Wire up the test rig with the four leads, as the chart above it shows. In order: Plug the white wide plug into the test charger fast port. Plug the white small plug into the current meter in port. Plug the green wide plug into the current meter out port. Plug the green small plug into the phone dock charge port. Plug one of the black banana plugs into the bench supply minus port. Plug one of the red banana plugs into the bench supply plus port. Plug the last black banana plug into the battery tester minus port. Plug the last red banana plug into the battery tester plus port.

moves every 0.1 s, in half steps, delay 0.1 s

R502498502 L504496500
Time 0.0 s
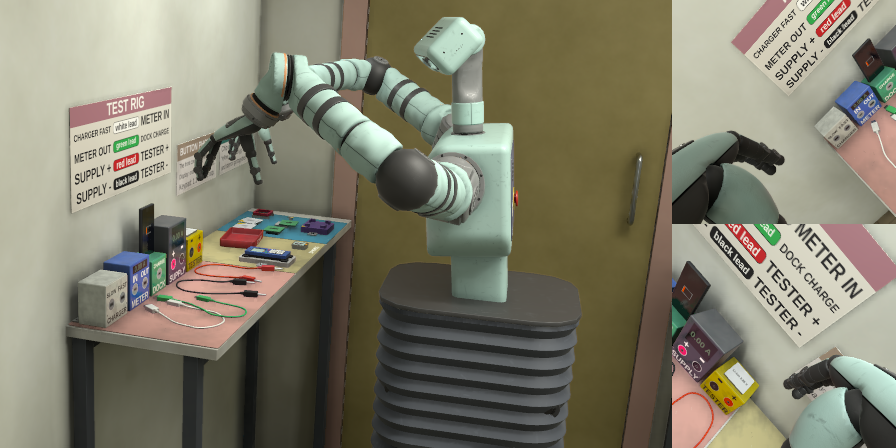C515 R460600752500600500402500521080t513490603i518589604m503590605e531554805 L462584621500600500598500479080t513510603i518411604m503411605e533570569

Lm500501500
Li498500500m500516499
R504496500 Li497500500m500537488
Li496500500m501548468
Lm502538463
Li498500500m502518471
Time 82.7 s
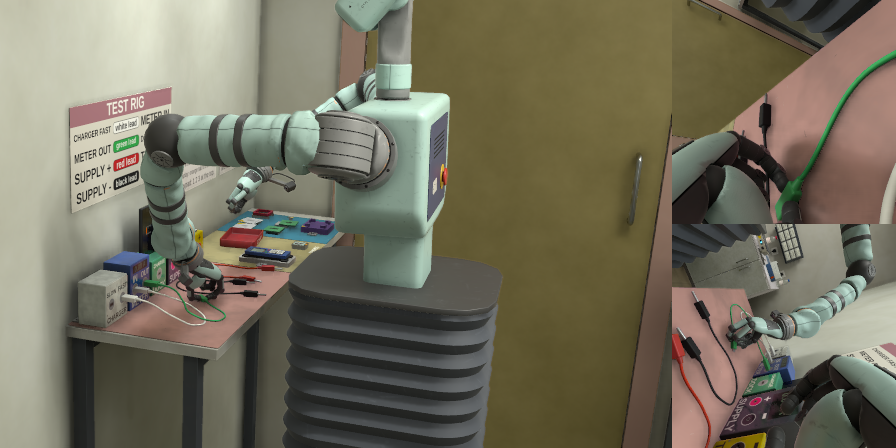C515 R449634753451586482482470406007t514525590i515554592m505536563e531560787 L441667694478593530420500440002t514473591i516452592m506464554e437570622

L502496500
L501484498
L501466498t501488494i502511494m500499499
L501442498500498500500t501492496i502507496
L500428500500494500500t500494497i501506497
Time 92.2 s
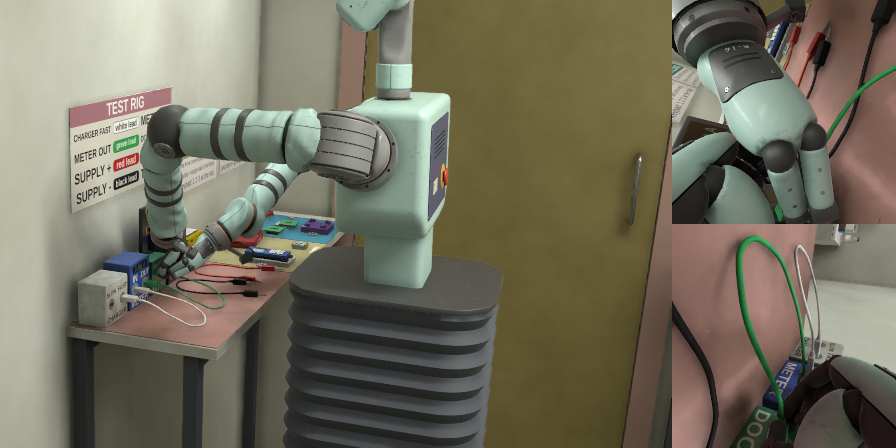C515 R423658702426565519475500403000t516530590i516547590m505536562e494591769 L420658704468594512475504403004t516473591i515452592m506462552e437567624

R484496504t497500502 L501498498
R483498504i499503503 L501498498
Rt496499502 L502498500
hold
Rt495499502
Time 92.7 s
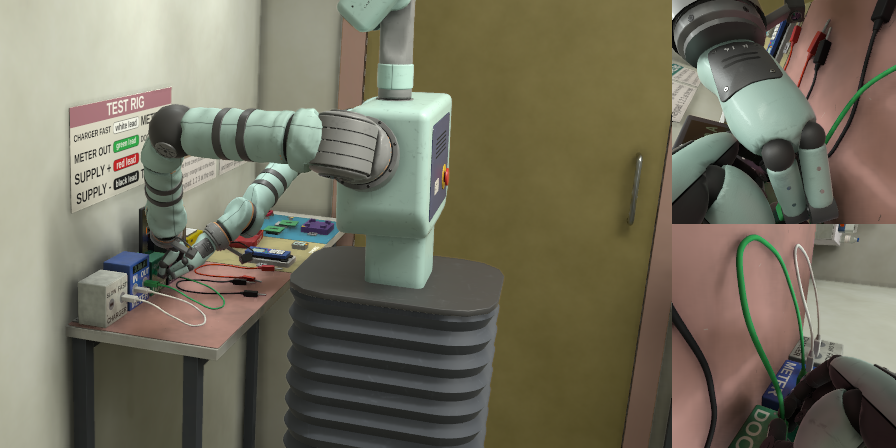C515 R423658702426565519475500403000t516531590i516547590m505536562e494591769 L420658703468594512475504403003t517473591i517452592m506462552e437567625

Rt496499501
Rt497500501i500501502
R490498502t498499501i500502502
R498498500t498497501i499504502
R505498497t498495501i499506501
R513496495t498494501
R519486495i499505500
R524474498t500498500i500501500
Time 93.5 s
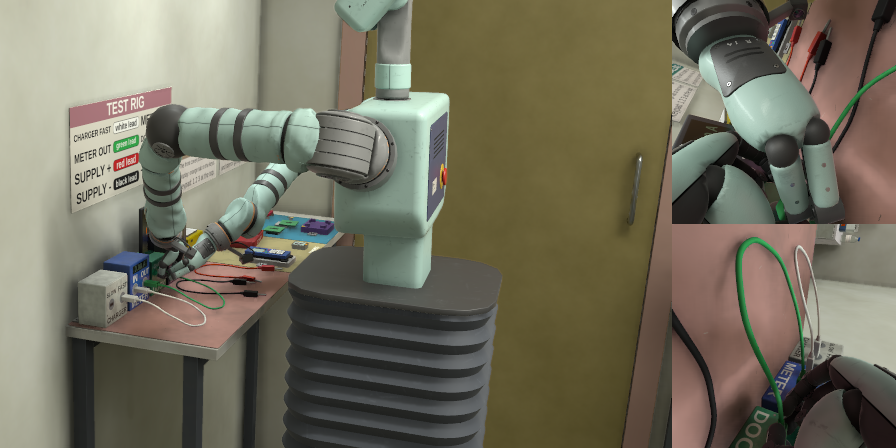C515 R424658701426564520475500403005t515526591i515553591m505536562e495591770 L420658703468594512475504403003t517473591i517452592m506462552e437566624

R530464513499500494500
R533460533497500488500e516438531
R536460559496500483500e528420538 L500498500t501488494i501511493
R536464577494500477500 L498498500t501487493i501512492
R534466578494500477500 Lt501486493
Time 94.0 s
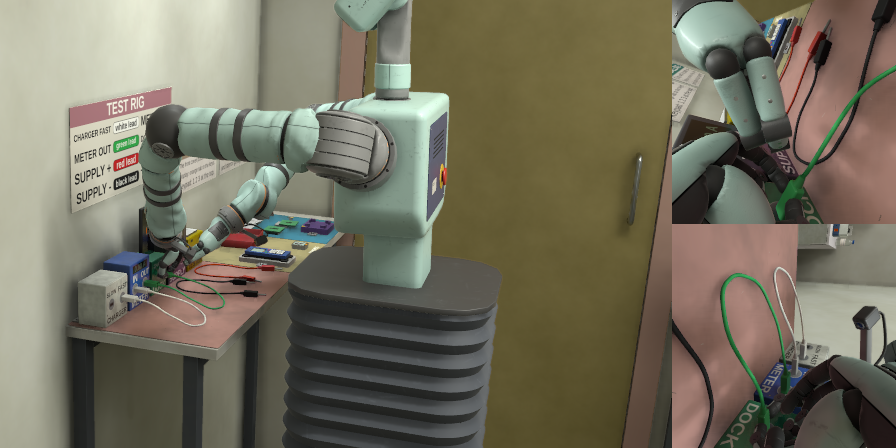C515 R433649711433572518475500403007t515525591i515553591m505536562e502574779 L420658703468594512475504403003t517473591i516452592m506462552e437566625

R530470569495500479500
R522478552496500483500 L498498499
R513484536497500488500
R507490519
hold
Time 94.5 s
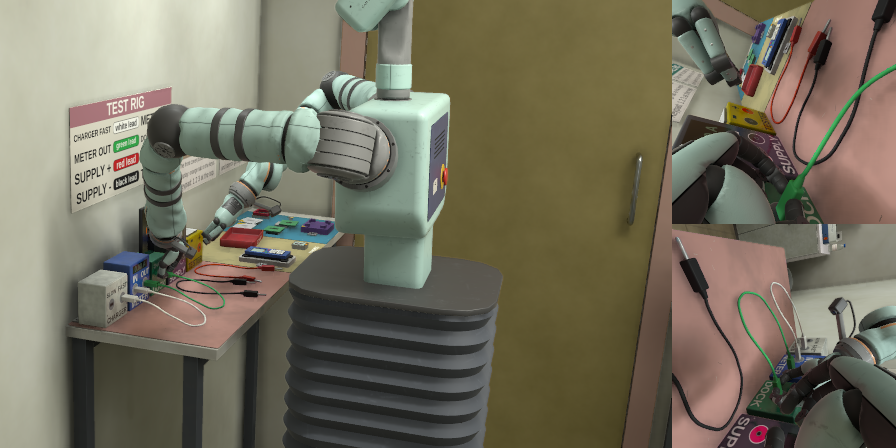C515 R440643725444582514475500403007t515525591i515553591m505536562e509560782 L420658704468594512475504403003t517473591i516452592m506462552e437566625

hold
hold
Rt499496500i499505500 L500498498t500492497i501506497
L502498500t499500500i500501500
Ri499504500 Lt500501500i500499500
Rt500498500 L501496498t501502500i500498500
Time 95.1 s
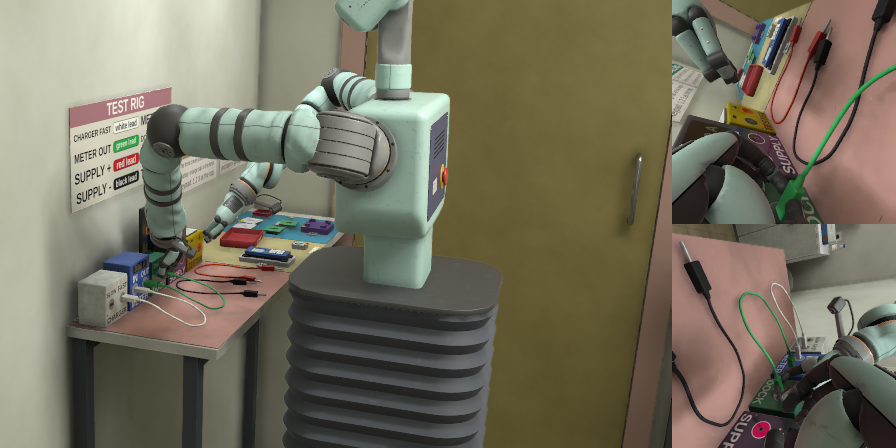C515 R440643726445582515475500403012t514522591i514557592m505536562e509560782 L420658704468594512475504403004t516474591i516452592m506462552e437566625

L505484497t501502500i500497500
R503496497500502500500 L511470495t500503500i499497500
R505498497500510500500 L517450485i500498500
R507500494500516498500 L517436469502500501500t499500500i500497500m500501504
R507500494500522498500 L511446437509502502500t498498500i499498500m500502506
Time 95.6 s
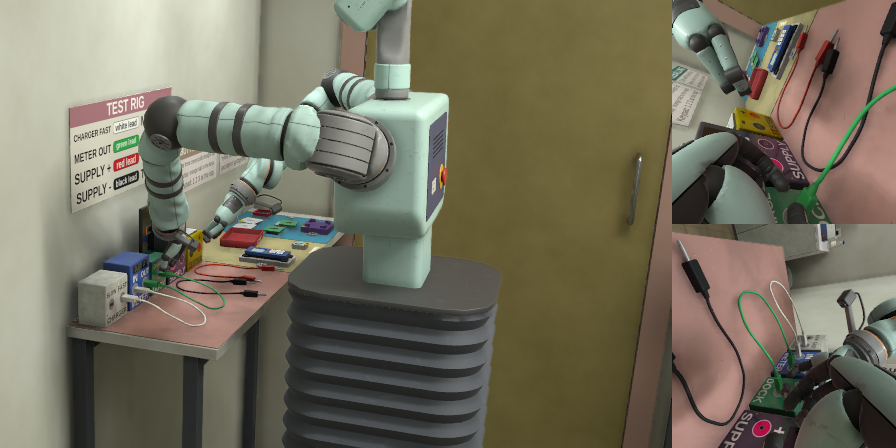C515 R440644726446582517470500405013t514521590i514558592m505536562e509562782 L422650702468594513475505403010t517477591i515448592m506462552e436558619

R507500494500526498500 L503464406513504501500i499498500m500500506
R506500492500532498500 L495474392513504501500m500500505
R508500492500534498500 L493478390513504501500m500500504
R509502496500536498500e491520498 L495478392513504501500m500501504
R510502498500538498500 L496478394513504501500
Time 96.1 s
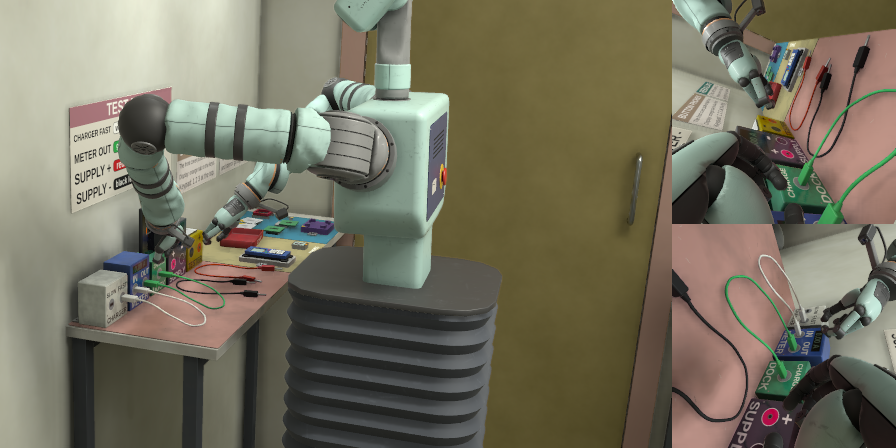C515 R442645725455584530445500417013t514521591i514558592m505536562e509568782 L421641677467591524473515405008t515475591i515446592m506463560e434560584

R512502497498538499500 L496478394515504500500
R512502497498536500500 L496480394515504500500
R509502496500536500500 L495482398513502501500
R509502496500538498500 L495482406510502499500
R510502498500538498500 L496486427508502500500
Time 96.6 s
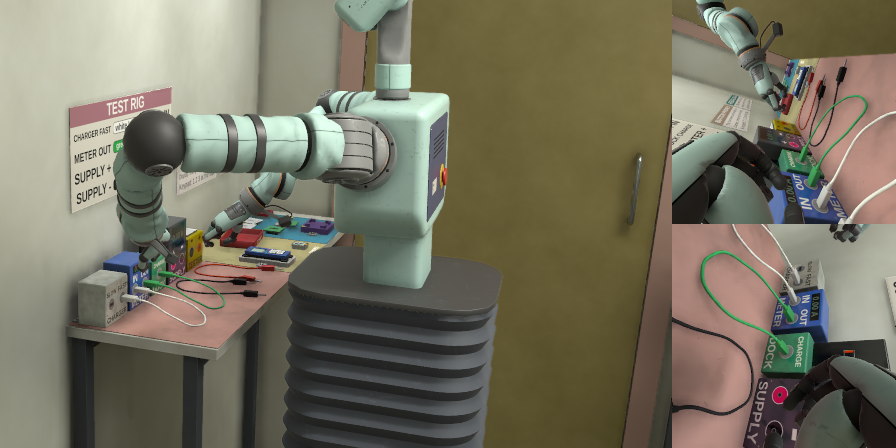C515 R445646725469585543419500441013t514521591i514558592m505536562e505576780 L420636650466587536470526408008t515475591i515446592m506464562e446560555

R510504499498538499500e475526484 L498490451506502500500
R508504500498538500500 L500494475
R508502500498536500500
R508502500498536499500
R510502498498538499500
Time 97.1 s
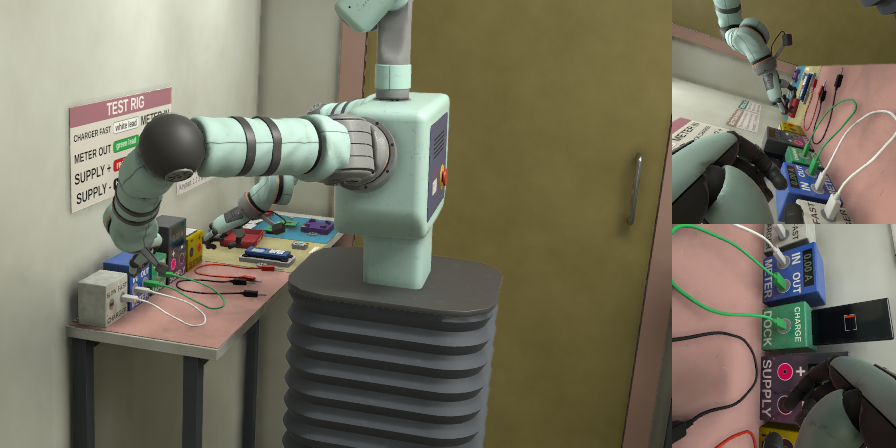C515 R447648725486587548404500473013t514521591i514558592m505536562e499584775 L419634641467586540469530410008t515475591i515446592m506464562e450560550

R510502498500538500500
R510502499500536500500
R510502499498536500500e482524478
R508502500498538500500
R508502500498538500500
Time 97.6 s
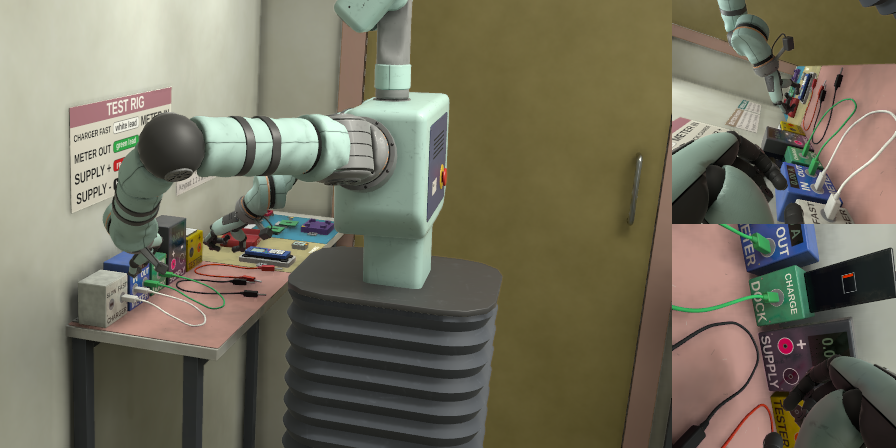C515 R450649724504588548400500508013t514521591i514558592m505536562e495592769 L419634641467586540469530410008t515475591i515446592m506464562e450559550

R510502499498536500500
R510502499498538500500
R510502499499538502500e480506480
R510502499499536502500e466478482
R510502499499536502500e456456482
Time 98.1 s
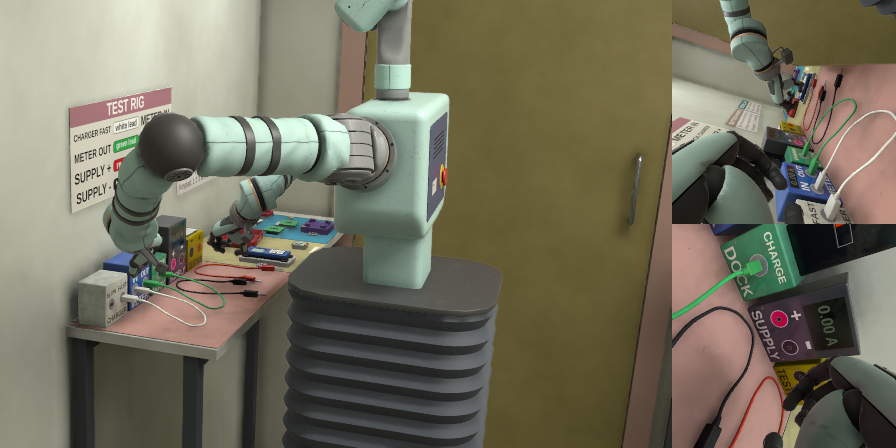C515 R453650724520589542410500543013t514521591i514558592m505536562e489594764 L419634641467586540469530410008t515475591i515446592m506464562e450559550

R511502501496538501500e453444479
R509502502496538501500e454440475
R509502502499538502500e458442472
R510500499499538502500e461446469
R512500499498534500500e457430461
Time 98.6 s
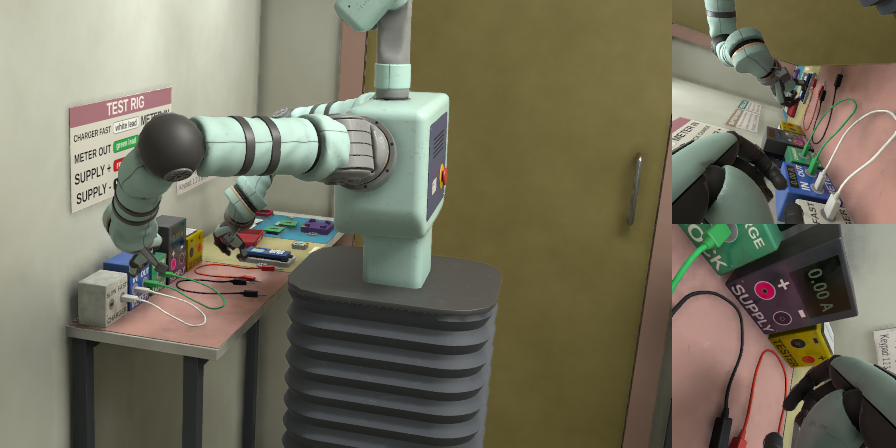C515 R455652724531590531430500571013t514521591i514558592m505536562e478578757 L419634641467586540469530410008t515475591i515446592m506464562e450559550

R510500499498528500500e457418453
R507500502498524500500e465424451
R504498501498520500500e474442455
R504498501498512500500
hold
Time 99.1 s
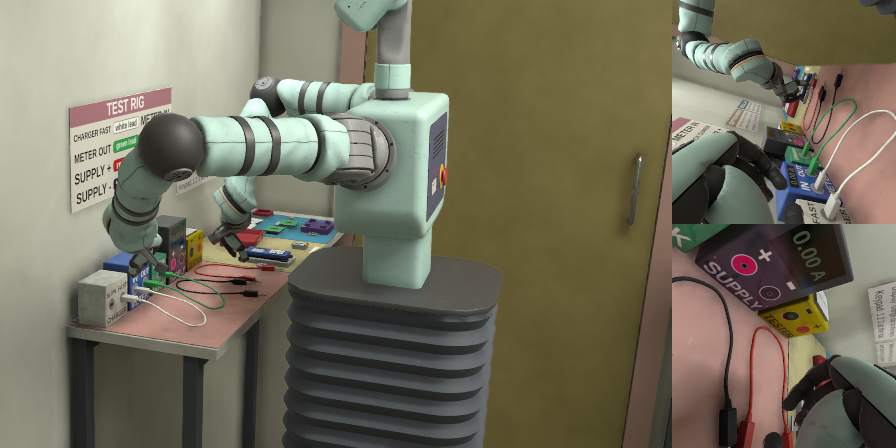C515 R457653723536591522449500586013t514521591i514558592m505536562e469562746 L419634641467586540469530410008t515475591i515446592m506464562e450560550

hold
hold
hold
hold
L502498501
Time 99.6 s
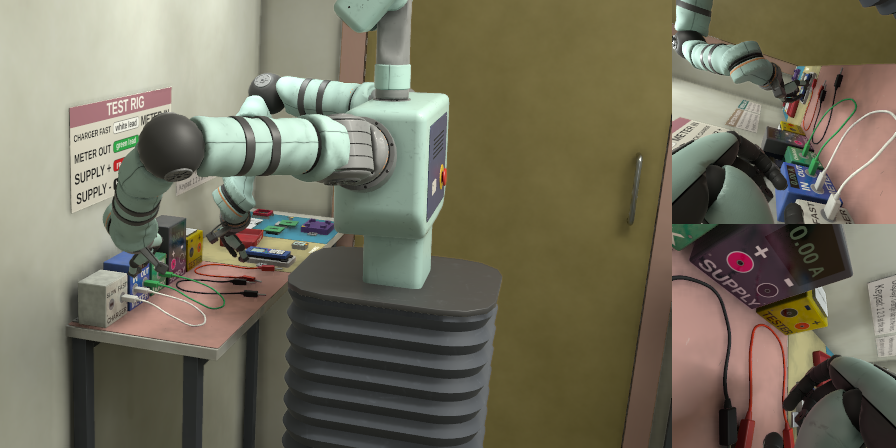C515 R457653724536591521449500586013t514521591i514558592m505536562e470562746 L419634641467586540469530410008t515475591i515446592m506464562e450559550

R503496503 L503498503
hold
R502498501
hold
hold
R502512501500502500500t500498500i500501500e496506491
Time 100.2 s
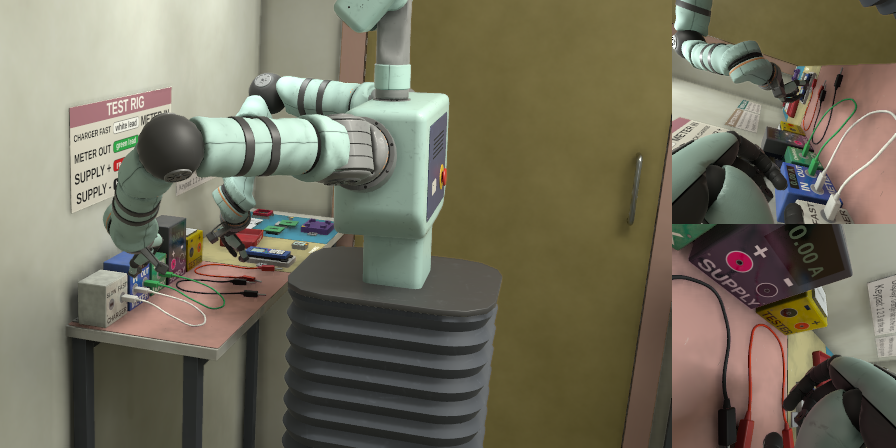C515 R457653724536591521449500586013t514521591i514558592m505536562e470562746 L419634641467586540469530410008t515475591i515446592m506464562e450560550

R502528501500504500500e492514484
R504534501500506500500
R504536501500506500500i500501500
R503534503
R502530501500502502500
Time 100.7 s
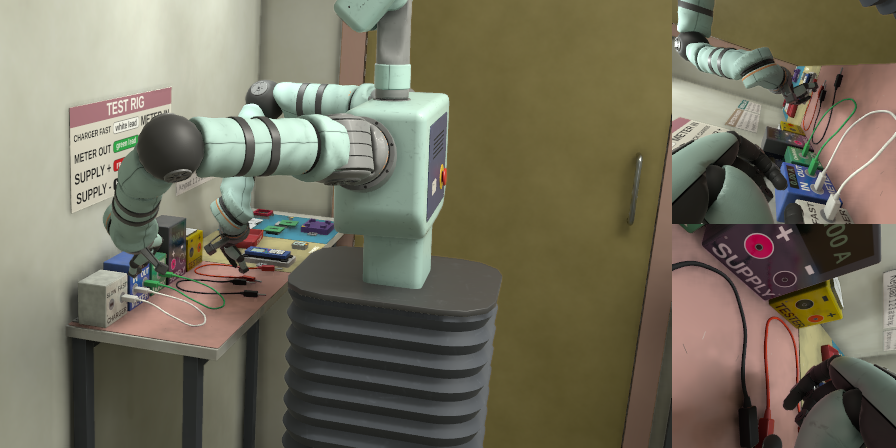C515 R458661724538590520453500588016t514519590i514559592m505536562e468568743 L419634641467586540469530410008t515475591i515446592m506464562e450560550

R504522501
R502518501
R502514500
R502508500
R502502501
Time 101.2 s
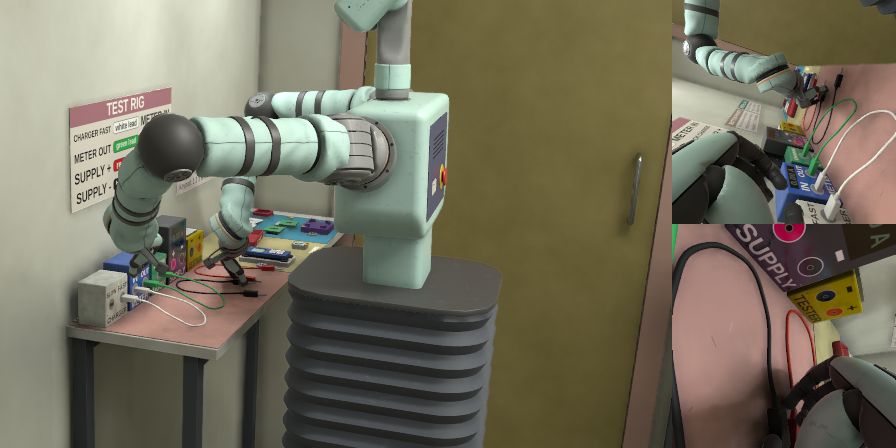C515 R458667724537591520454500589016t514519590i514559592m505536562e468573742 L419634641467586540469530410008t515475591i515446592m506464562e450560550

hold
hold
Rt500505500i500495500
hold
hold
Ri501495500
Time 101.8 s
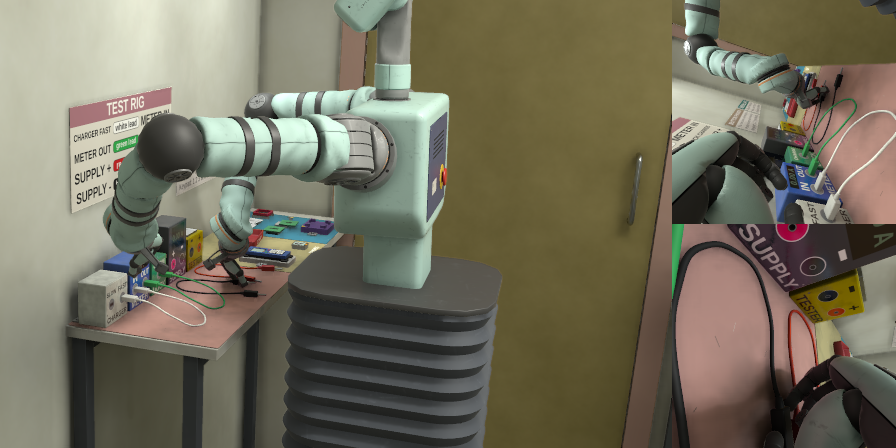C515 R458667724537591520454500589010t514523590i514556591m505536562e468573742 L419634641467586540469530410008t515475591i515446592m506464562e450560550

hold
Rt500502500i500496500
Ri500496501
Rt500503500i500496501
Rt501503500i501496500
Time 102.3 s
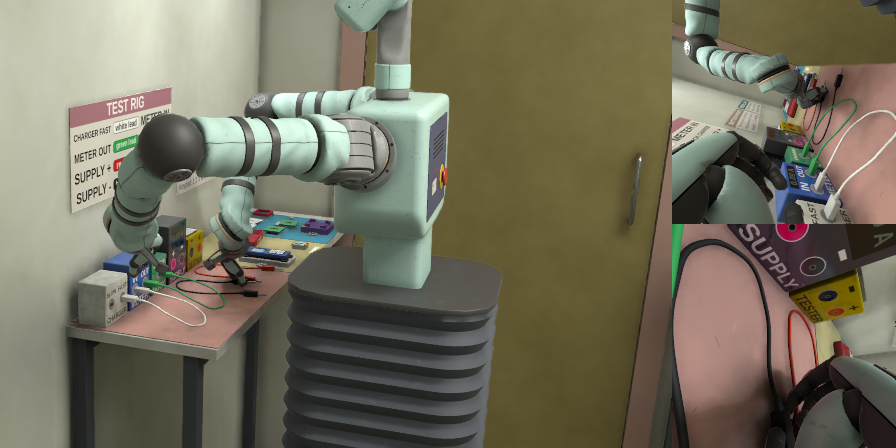C515 R458667724537591520454500589005t514526591i515551592m505536562e468573742 L419634641467586540469530410008t515475591i515446592m506464562e450560550

Rt501500500i500499500
Rt501505497i501495497m500500499
Rt501511494i502489494m500500497
Rt502515492i503485491
Rt502511495i502490495m500500497
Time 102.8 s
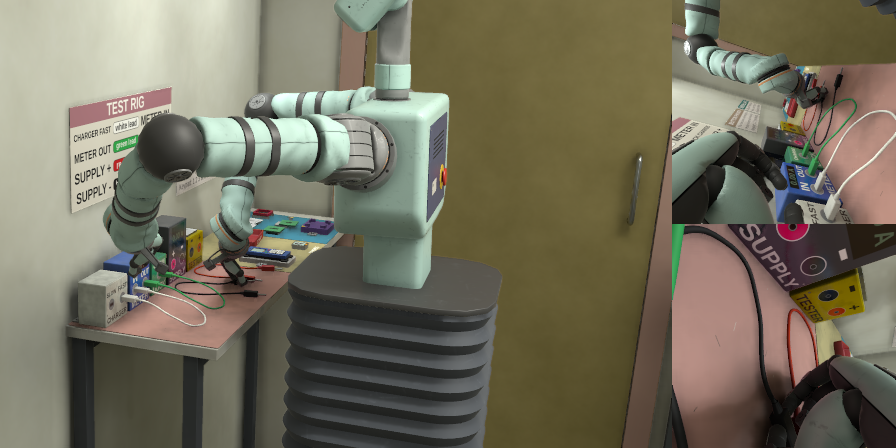C515 R458668724537591520454500589002t514527590i516548590m505536560e468573742 L419634641467586540469530410008t515475591i515446592m506464562e450560550

Rt501507497i501493498m500500497
Rt501508496i501493497
Rt502510495i501492496m500500497
Rt502512494i502490495
Rt502510495i501492496m500500497
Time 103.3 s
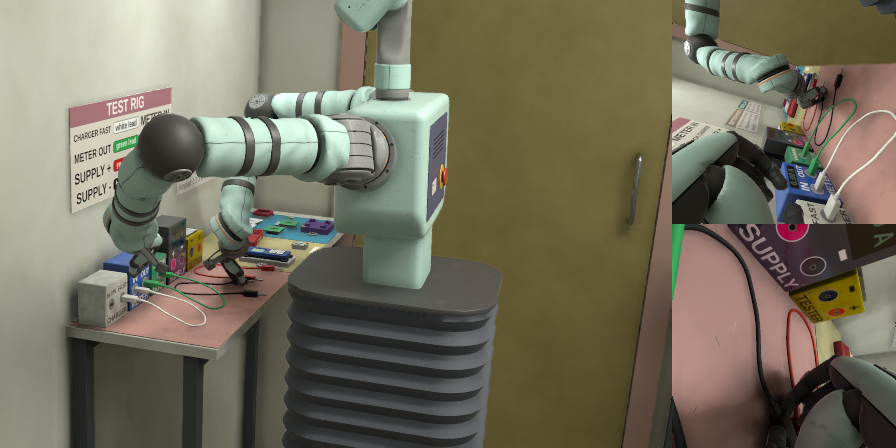C515 R458667724537591520454500589002t514527590i517548591m505536556e468573742 L419634641467586540469530410008t515475591i515446592m506464562e450560550

Rt502511494i501490495
Rt503513494i499489494m500500498
Rt503514493i500488493m500501498
Rt503516491i499487491
hold
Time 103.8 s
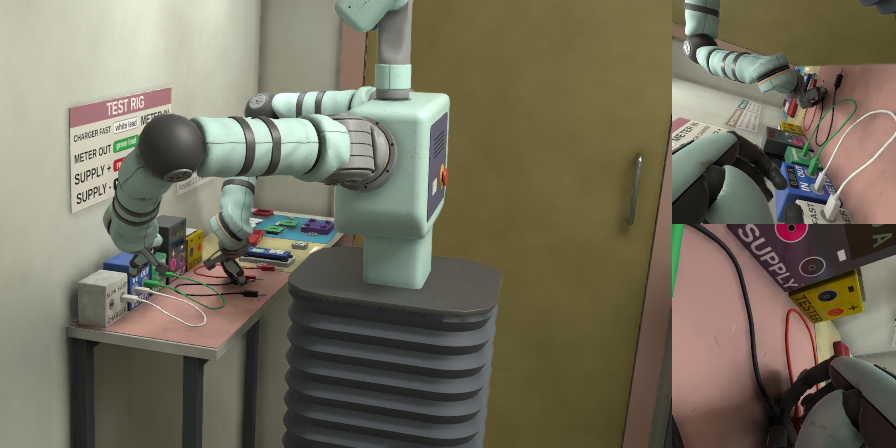C515 R458667724537591520453500589003t514527590i516548591m505537553e468573742 L419634641467586540469530410008t515475591i515446592m506464562e449560550

R509494504i502486491e497490495
R522484505e488462478
R534472504500498500500t503515492i503488493e477424444
R549458506t503512493i502490494e473390402
R546456511500492500500t502514492i502488493e482396383
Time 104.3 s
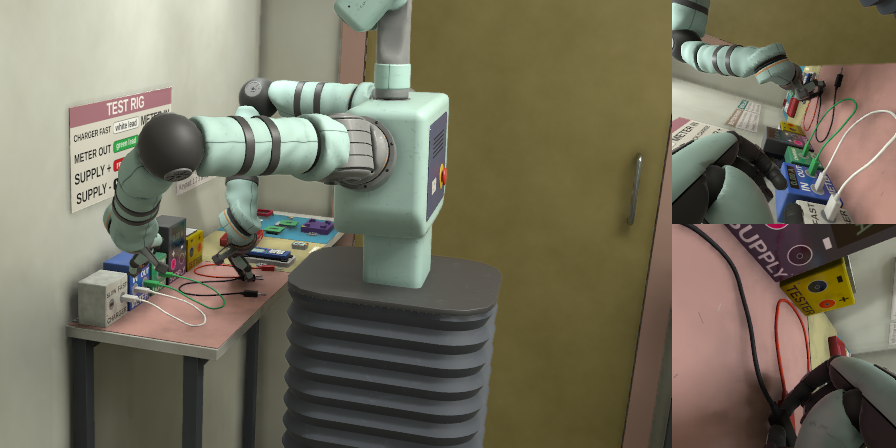C515 R465663725537591520452500588003t515527591i515548591m505537553e464557730 L419634641467586540469530410008t515475591i515446592m506464562e450560550

R529464509500478500500t502516491i503487492e494424396 Le498500500
R510472506501468498500t502516490e501454430
R499490504501466498500t502518490i502485491
R488492503500466500500t502516491i502486492
R490500501500464498500t502512494i502490495e500510508
